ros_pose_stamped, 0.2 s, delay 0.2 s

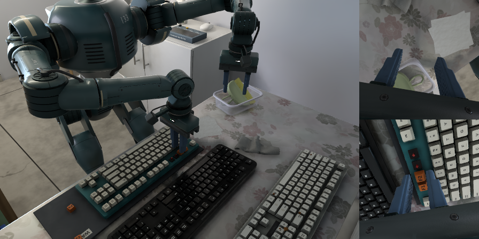R 457 0 58, 0 -1 -100, -100 -6 0, 22. L 459 239 162, 1 0 -100, -81 -58 -1, 50. Base. Camera 912 -395 599, -61 53 -59, 66 75 0
right_pose: {position: {x: 0.4575, y: 0.0005, z: 0.0584}, orientation: {x: 0.729, y: -0.685, z: 0.001, w: 0.003}}
right_gripper: {position: 0.0220}
left_pose: {position: {x: 0.4593, y: 0.2391, z: 0.1624}, orientation: {x: -0.889, y: 0.458, z: -0.006, w: 0.001}}
left_gripper: {position: 0.0499}
base: {forward: 0.0000, left: 0.0000, turn_left: 0.000}

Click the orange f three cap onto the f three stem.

right_pose: {position: {x: 0.4659, y: -0.0566, z: 0.0801}, orientation: {x: 0.521, y: -0.853, z: 0.000, w: 0.003}}
left_pose: {position: {x: 0.4592, y: 0.2391, z: 0.1624}, orientation: {x: -0.889, y: 0.457, z: -0.006, w: 0.001}}
base: {forward: -0.0002, left: 0.0000, turn_left: 0.000}
